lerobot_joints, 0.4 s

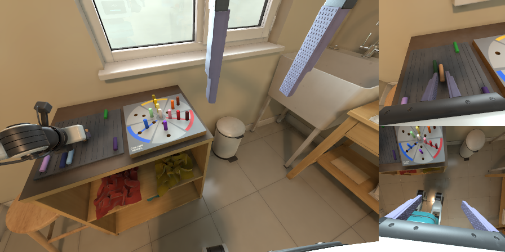R joints 148 35 -108 102 -41 98 -117, 342 -147 324, 0 0 -100, 0 -100 0, 128. L joints 92 66 -109 116 -144 60 -97, 568 352 31, 69 16 -71, 23 -97 0, 24. Torso joints 258. Base. Camera 150 -12 449, 70 -10 -71, -15 -99 0
{"right_j1.pos": 147.9, "right_j2.pos": 34.9, "right_j3.pos": -108.2, "right_j4.pos": 101.8, "right_j5.pos": -41.5, "right_j6.pos": 98.4, "right_j7.pos": -117.3, "right_grip.pos": 100, "left_j1.pos": 91.6, "left_j2.pos": 66.4, "left_j3.pos": -109.2, "left_j4.pos": 115.8, "left_j5.pos": -144.1, "left_j6.pos": 60.2, "left_j7.pos": -97.0, "left_grip.pos": 19, "t1.pos": 258.0, "forward.pos": 0.0, "left.pos": 0.0, "turn_left.pos": 0.0}

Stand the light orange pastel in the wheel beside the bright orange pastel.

{"right_j1.pos": 148.0, "right_j2.pos": 34.9, "right_j3.pos": -108.2, "right_j4.pos": 101.8, "right_j5.pos": -41.5, "right_j6.pos": 98.4, "right_j7.pos": -117.2, "right_grip.pos": 100, "left_j1.pos": 92.1, "left_j2.pos": 66.3, "left_j3.pos": -108.8, "left_j4.pos": 115.7, "left_j5.pos": -143.2, "left_j6.pos": 60.6, "left_j7.pos": -97.3, "left_grip.pos": 8, "t1.pos": 258.0, "forward.pos": 0.1, "left.pos": 0.0, "turn_left.pos": 0.0}
